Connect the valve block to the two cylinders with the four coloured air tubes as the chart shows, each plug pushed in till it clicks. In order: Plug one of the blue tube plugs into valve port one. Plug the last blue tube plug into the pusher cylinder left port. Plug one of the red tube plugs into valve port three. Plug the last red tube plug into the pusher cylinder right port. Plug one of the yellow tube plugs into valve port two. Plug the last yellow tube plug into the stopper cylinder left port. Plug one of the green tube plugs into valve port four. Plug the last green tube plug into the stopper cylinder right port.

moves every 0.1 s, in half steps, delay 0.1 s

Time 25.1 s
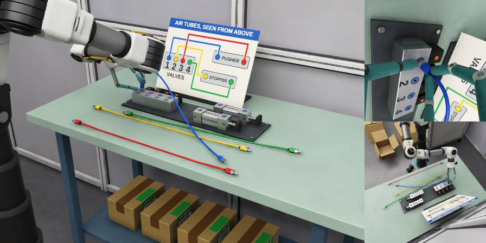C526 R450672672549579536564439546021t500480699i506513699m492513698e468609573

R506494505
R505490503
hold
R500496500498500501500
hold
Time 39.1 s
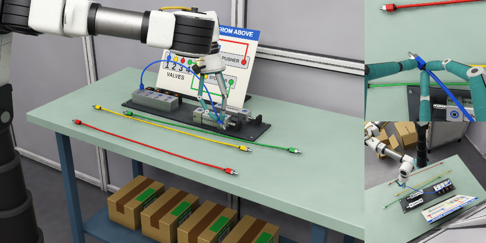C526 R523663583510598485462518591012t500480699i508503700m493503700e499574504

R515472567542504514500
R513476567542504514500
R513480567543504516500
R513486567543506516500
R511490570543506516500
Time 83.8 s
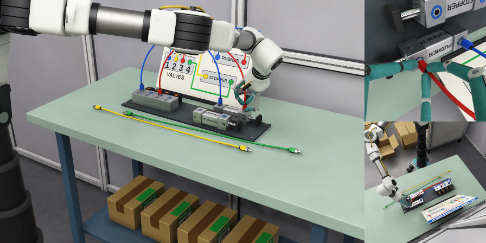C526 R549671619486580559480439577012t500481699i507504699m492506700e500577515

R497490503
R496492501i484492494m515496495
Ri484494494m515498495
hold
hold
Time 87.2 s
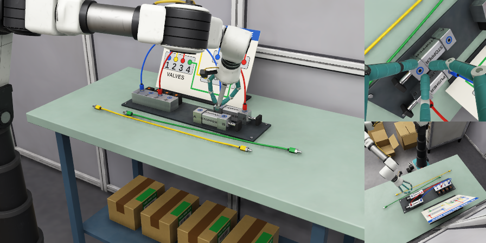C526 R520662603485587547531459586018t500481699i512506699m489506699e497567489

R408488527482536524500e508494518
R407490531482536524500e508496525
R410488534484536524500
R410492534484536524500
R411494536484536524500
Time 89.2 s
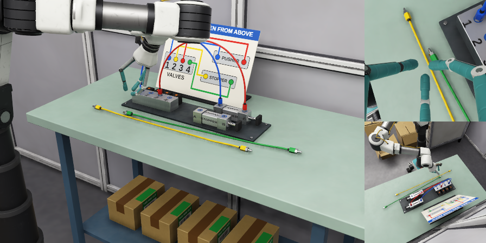C526 R444664638458586529590543501018t500481699i512506699m489506699e499576534

R424526545482536524500
R426532544482536524500
R430540543484536522500
R438544536486534521500e479538540
R448546529487532519500e482534529
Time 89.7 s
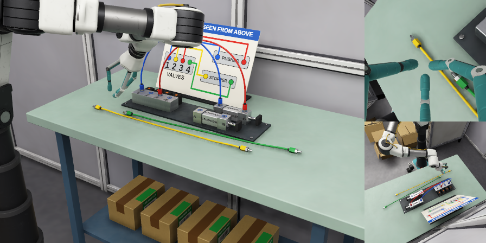C526 R427671649451582530577557471018t500481699i512506699m489506699e494584547

R466536519490524516500e486526521
R478526509
R489512504499506503500
R492504500
hold
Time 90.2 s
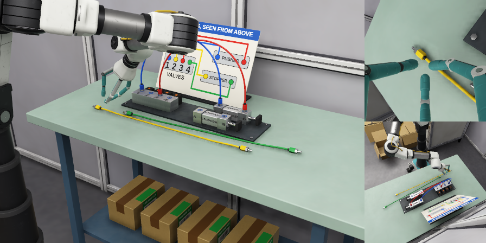C526 R421678652448579532567561458018t500481699i512506699m489506699e492588550

hold
R497498499
hold
hold
R497500499
R499500498
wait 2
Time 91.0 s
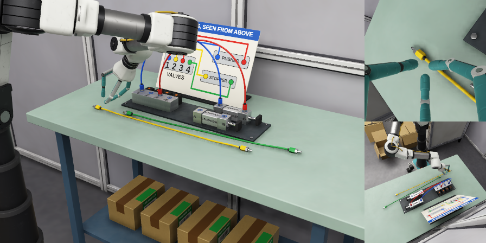C526 R421678652449579532567561458018t500481699i512506699m489506699e492588550

hold
R489504505
R478514511501502502500
R466526519
R461536523
R462540520503502501500
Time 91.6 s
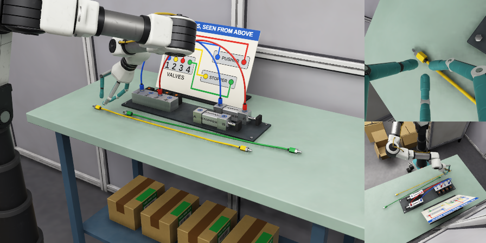C526 R418681654448579533566561457018t500481699i512506699m489506699e490590552

R471538515
R482530508
R490520503500502500500
R494510502
hold
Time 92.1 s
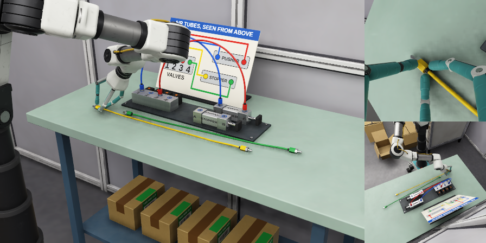C526 R413689658448578534565562457017t500481699i511506699m489506699e486596556

Ri500501500
Ri501502501m500502501
Ri501503501
Ri488496497m512495497
Ri483493495m516493496
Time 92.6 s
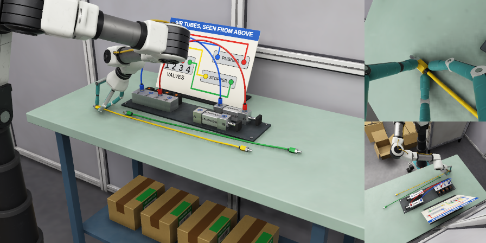C526 R413689658448578534565562457015t500481699i509506699m491505699e486596556

hold
Ri487497496m514497496
Ri487499496m513499496
hold
hold
hold
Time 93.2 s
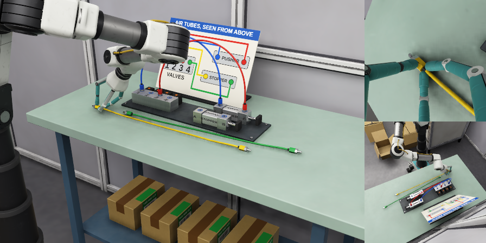C526 R413689658448578534565562457011t500481699i508502699m492502699e486596556

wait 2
R499480496
R503462495e514476491
R508444491e521464485
R513440489
R510456491
R505476494
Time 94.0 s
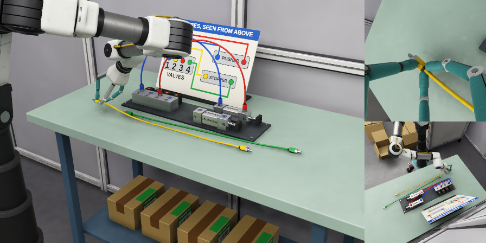C526 R415681657448578534565562457011t500481699i508502699m492502699e489591554

hold
hold
hold
R499492498502496493500
R503484497502490485500
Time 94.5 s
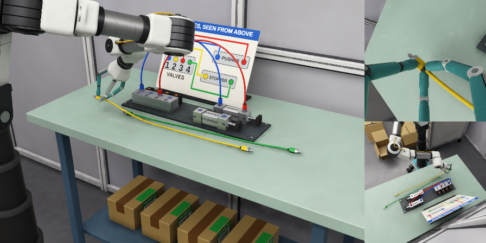C526 R416678656448578534566562457011t500481699i508502699m492502699e490590553

R509472495503484476500
R512464492503480470500
R518460492503478463500
R520460492505476461500
R523458493505476461500
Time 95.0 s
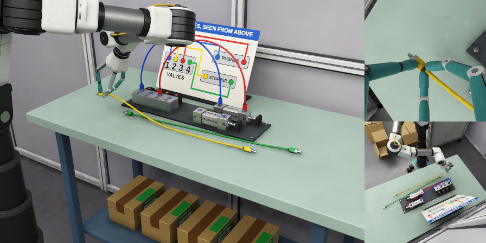C526 R421672654463588530584545470011t500481699i508502699m492502699e491582556

R523460493505476463500
R525462492505476463500
R525466494503476463500e499458517
R525468494503476461500
R528470495503476461500
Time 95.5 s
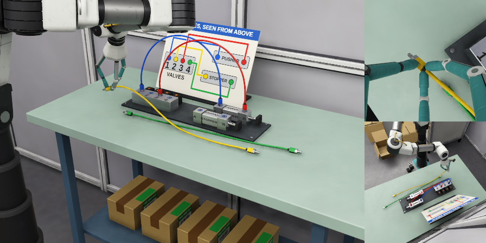C526 R428665653484595528597520489011t500481699i508502699m492502699e491574560

R530472497505474461500
R533474498505476461500
R534478500505476461500
R534480502505476463500
R537486503505476463500e498478507
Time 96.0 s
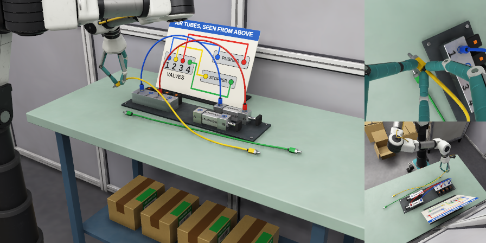C526 R436660653505595530600493506011t500481699i508502699m492502699e490569563

R537488505505476463500
R536494508505476461500
R535496512505476461500
R536500514505476461500
R536504516505476463500
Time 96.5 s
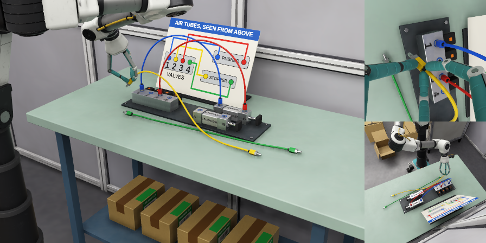C526 R448658656527589538589462525011t500481699i508502699m492502699e488565566

R534508516505476463500
R531510520505476463500e490502516
R529512520505476461500e490506516
R530514522505476461500e490522514
R526518521505476461500e496542501
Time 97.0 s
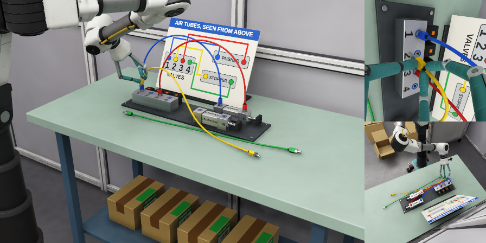C526 R457660661544577547568438538011t500480699i508502699m492502699e486567570

R523518520505476463500e498554494
R517518516506478465500e498556492
R512516511504480467500e496546495
R507510508503484476500e496536495
R502506506502490485500e500526492
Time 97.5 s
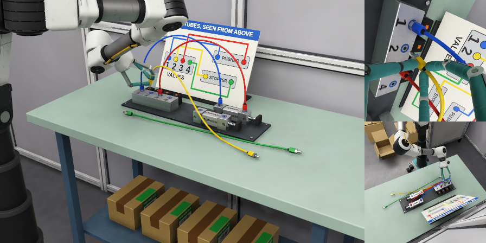C526 R462664665553563557543422546011t500480699i508502699m492502699e484578570

R501502502502496493500
hold
hold
hold
R497504497
R496510495
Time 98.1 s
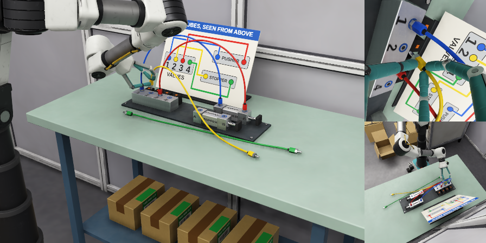C526 R462664666553561559540421546011t500480699i508502699m492502699e484580569

R496512495
R497512497
R497510497
R497510499
R496508499
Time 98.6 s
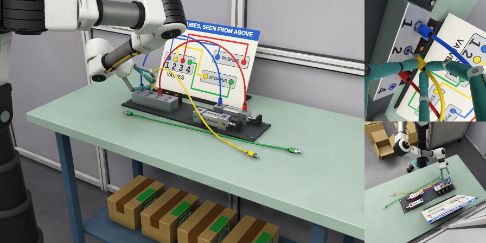C526 R462667665553561559540421546011t500480699i508502699m492502699e484582569

R494506502499500503500
R493502504488500510500
R492498509477500520500e509462501
R496496508469500527500
R498494507469500529500
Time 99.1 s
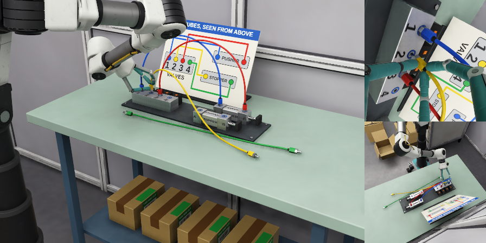C526 R461669666549569553546428552011t500481699i508504699m492503699e484578570

R497496503477500522500
hold
hold
hold
hold
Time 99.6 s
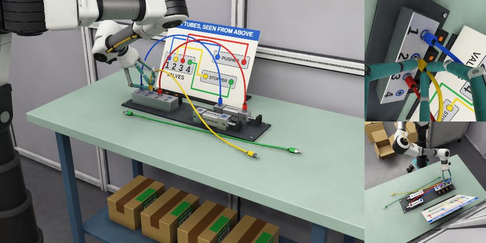C526 R461669666540580544553440560012t500481699i507504699m492504699e485574570

hold
hold
hold
hold
hold
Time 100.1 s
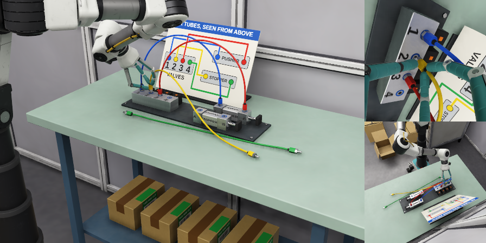C526 R461669666540580544554441560012t500481699i507504699m492504699e485574570

R497504497
R494508495
R494514495
R494518495
R497520497
R497524497
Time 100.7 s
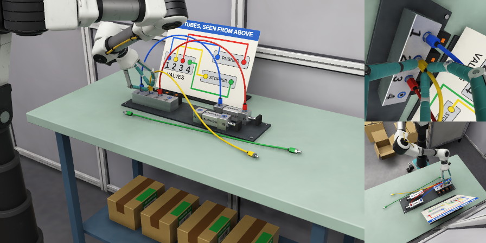C526 R460670665540580544553440560013t500481699i507506700m492506700e485575570

R497530497e496514501
R497532497i488492495m513493495e496514501
R497528497e498510501
R496524493i488493496m514493496
R494522494
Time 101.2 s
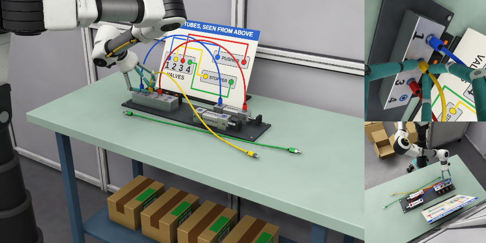C526 R460672665541580545553439559016t500481699i507509699m491509699e484577570

R496520493
R497508497
R500496500
R501490504
R501488502
